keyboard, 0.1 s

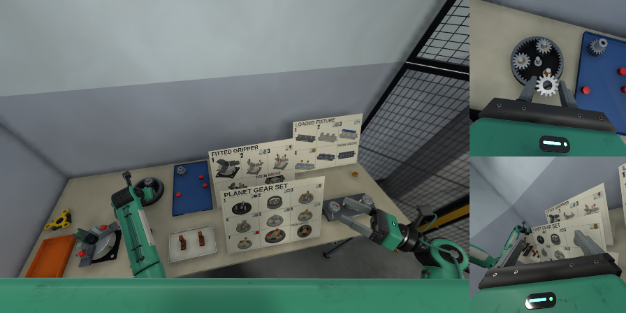R 341 504 232, -79 10 61, 58 43 69, 110. L -421 737 422, -14 82 56, 97 0 24, 46. Base. Camera 833, 0 75 67, 100 0 0

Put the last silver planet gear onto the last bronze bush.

L> a2 f1 w10 x10
